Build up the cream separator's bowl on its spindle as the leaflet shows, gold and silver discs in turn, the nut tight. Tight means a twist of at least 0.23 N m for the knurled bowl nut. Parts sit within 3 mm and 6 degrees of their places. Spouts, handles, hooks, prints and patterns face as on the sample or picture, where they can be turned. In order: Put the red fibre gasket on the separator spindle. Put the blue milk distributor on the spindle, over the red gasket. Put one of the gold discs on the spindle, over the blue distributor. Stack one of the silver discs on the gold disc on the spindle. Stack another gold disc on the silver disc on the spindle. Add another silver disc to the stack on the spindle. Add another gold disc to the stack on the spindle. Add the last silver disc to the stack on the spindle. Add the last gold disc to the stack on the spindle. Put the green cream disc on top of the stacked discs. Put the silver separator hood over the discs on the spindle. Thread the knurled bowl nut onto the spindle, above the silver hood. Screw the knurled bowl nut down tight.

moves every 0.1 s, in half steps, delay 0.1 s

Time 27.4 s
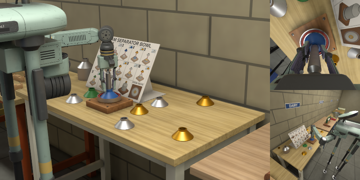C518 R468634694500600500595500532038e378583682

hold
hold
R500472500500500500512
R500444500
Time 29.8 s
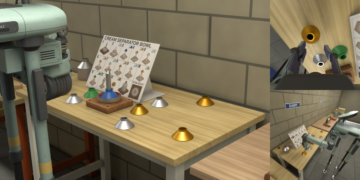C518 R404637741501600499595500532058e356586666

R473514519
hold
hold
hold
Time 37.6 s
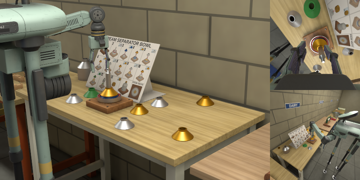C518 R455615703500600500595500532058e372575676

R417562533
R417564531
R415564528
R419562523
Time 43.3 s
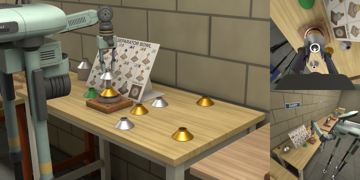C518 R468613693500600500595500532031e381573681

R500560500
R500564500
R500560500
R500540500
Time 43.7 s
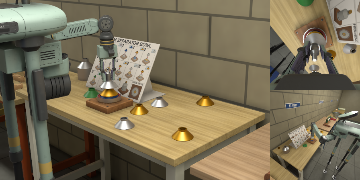C518 R468624693500600500595500532031e380579682

R500520500500500500515
R500508500
hold
R500500500
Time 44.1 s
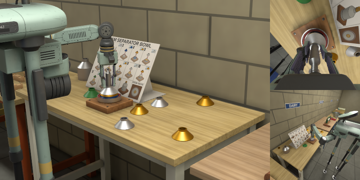C518 R468630693500600500595500532038e379582682

hold
hold
hold
hold
R500472500500500500512
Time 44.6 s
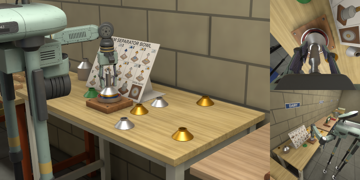C518 R468630693500600500595500532046e379582682

R500442500
R500412500
R504400500502502500500e516446489
R528402501504504500500e538440496
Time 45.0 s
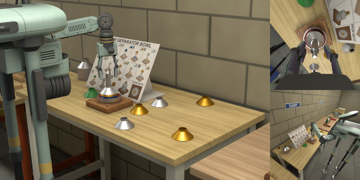C518 R468617694500600500595500532058e380577681

R556424500504508502500
R584462501506512504500
R604494500506512502500
R610520499506512502500
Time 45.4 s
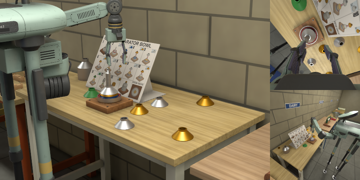C518 R480604694498600504597501526058e392566683

R610532501506512500500
R610538501508512500500
R606540502508510500500
R606542500508510500500
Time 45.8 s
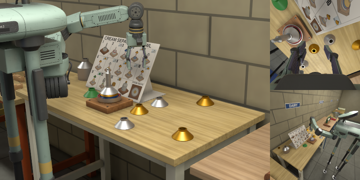C518 R503610694498600508598501518058e413566688

R608544500508512500500
R608544500508512500500
R606544502508512498500
R606544502508512498500
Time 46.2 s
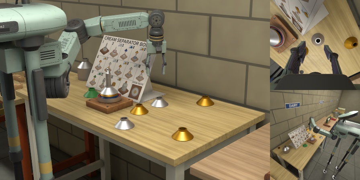C518 R525618694498599513600501510058e434569689

R606544502506512498500
R606544500508512500500
R606544502508512500500
R608542502508512498500
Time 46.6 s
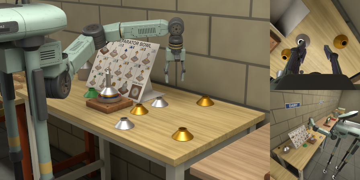C518 R547627694499599517600501501058e455574685

R608544502508512498500
R606542502508512498500
R602540500508510498500
R590534500508510498500
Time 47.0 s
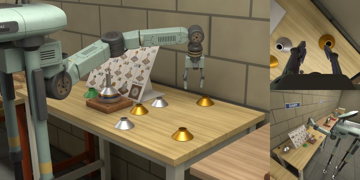C518 R569635694501598521600501493058e476581675

R568528501506508498500
R538516502
hold
hold
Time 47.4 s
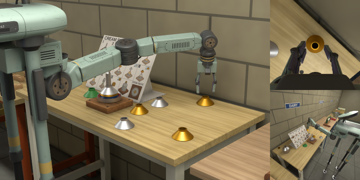C518 R581639694502597523599501489058e491587662

hold
hold
hold
R500514500502500500490
R500526498502500500485
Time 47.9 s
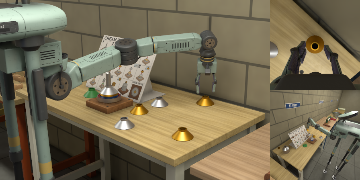C518 R580639694502597524599500489058e490587663

R500532498
R500530498
R500522498
R502514500
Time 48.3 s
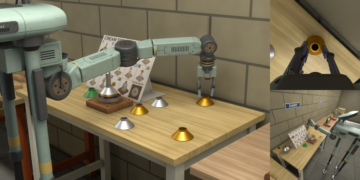C518 R580645694502597525599500489043e490589664

hold
hold
hold
R500500498500500500477
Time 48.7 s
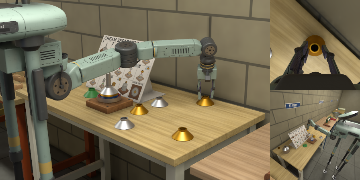C518 R581647694502597525599500489043e490590664

hold
R500500500
hold
hold
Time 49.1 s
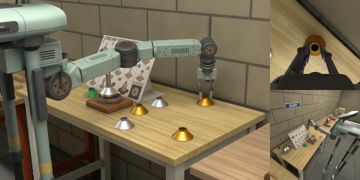C518 R581647694502597525599500489032e490590664

hold
hold
hold
hold
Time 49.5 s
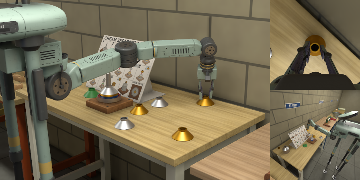C518 R581647694502597525599500489031e490590664

hold
R484480501
R466456499
R442438500
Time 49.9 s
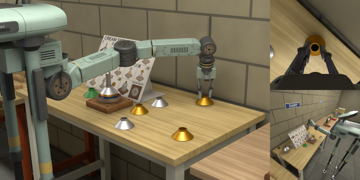C518 R579644694502597525599500489031e489589665

R426434499498500500500
R414434500
R410434500
R406438500
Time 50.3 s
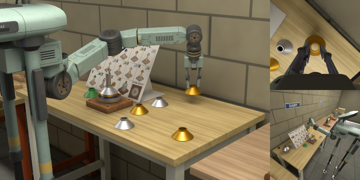C518 R563631694503597525599499489031e473579676

R406442500
R404444500
R404446500
R400448500
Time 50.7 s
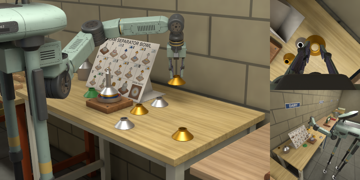C518 R544619693503597525599499489031e455570684

R400450498
R400454498e413498518
R400456500e415506516
R398460502e410504510
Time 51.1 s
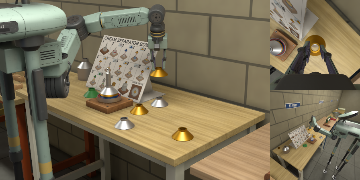C518 R523609693503597525599499489031e435565687

R398464500e408492498
R396468498e404494494
R394470500
R392474500
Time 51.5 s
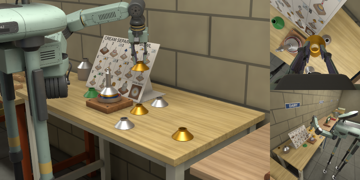C518 R502602693503597525599499489031e415564687

R392480500e399496474
R394488500e399500468
R398492500
R412498500
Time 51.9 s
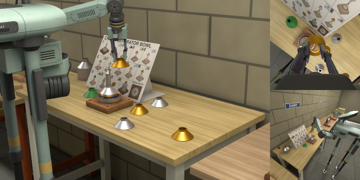C518 R479598692503597525599500489031e394564682

R434502499
R464504499
R488502500
R500500502
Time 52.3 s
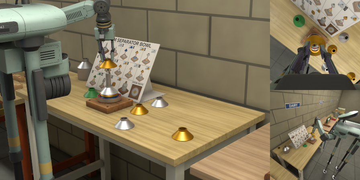C518 R468598692503597524599500489031e381568678

hold
hold
hold
R498526500
R498552502
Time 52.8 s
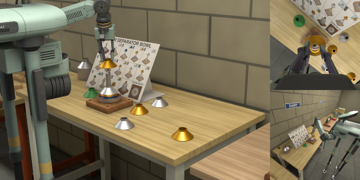C518 R468598692503597524599500489031e381568678

R498564502
R500560500
R500550498
R500540500
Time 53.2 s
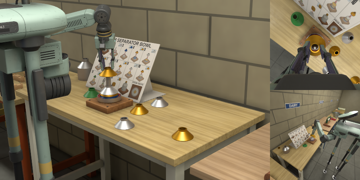C518 R467610693503597524599500489031e379574680

R500542500
R500550500
R500556500
R500554500
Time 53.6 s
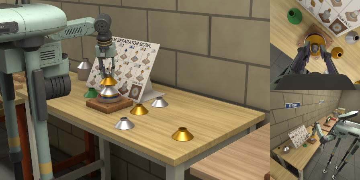C518 R467619693503597524599500489031e377578680

R500536500
R500520500500500500515
hold
hold
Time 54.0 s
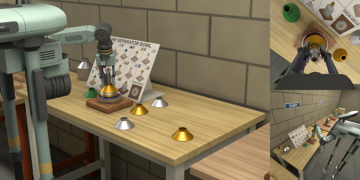C518 R468628693503597524599500489032e377582681

R500500500
hold
hold
hold
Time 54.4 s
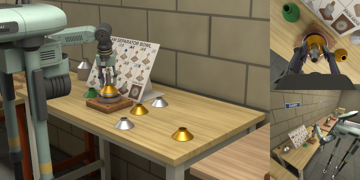C518 R468628693503597524599500489046e377582681

hold
R500472500500500500512
R500442500
R500412500
R506404496498500500500
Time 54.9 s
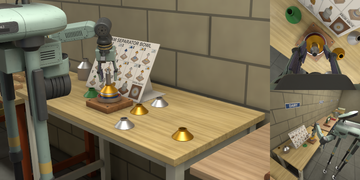C518 R467620693503597524599500489057e377580681

R533412485494500500500
R563436471490500502500
R587478472490500502500
R601512480490502500500
